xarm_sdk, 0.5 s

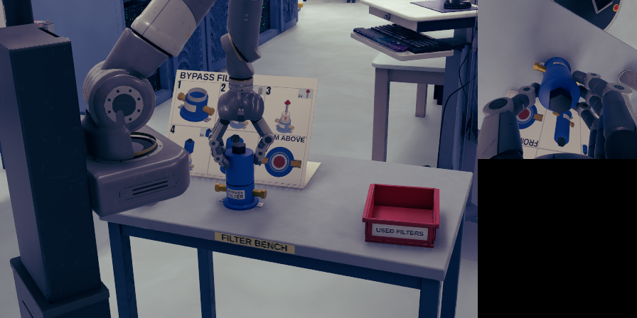R 443 206 128, -3 2 -100, -83 56 4, 65, tips 0 -42 175, 30 35 177, 0 46 178, -30 34 177. Base. Camera -388 -1175 768, 48 80 -37, 85 -53 -3
arm.set_servo_cartesian([443.1, 205.9, 127.5, 177.7, -0.1, -124.3])
arm.set_gripper_position(363)
arm.move_thumb(0.0, -42.2, 175.3)
arm.move_index(30.3, 35.2, 176.8)
arm.move_middle(0.0, 46.1, 178.1)
arm.move_ring(-30.3, 34.0, 177.1)
base.move(0.0, 0.0, 0.0)

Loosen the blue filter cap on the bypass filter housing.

arm.set_servo_cartesian([441.4, 206.5, 128.6, 178.0, -0.1, -111.3])
arm.set_gripper_position(376)
arm.move_thumb(0.0, -43.2, 175.4)
arm.move_index(30.3, 37.3, 176.9)
arm.move_middle(0.0, 48.2, 178.2)
arm.move_ring(-30.3, 36.0, 177.2)
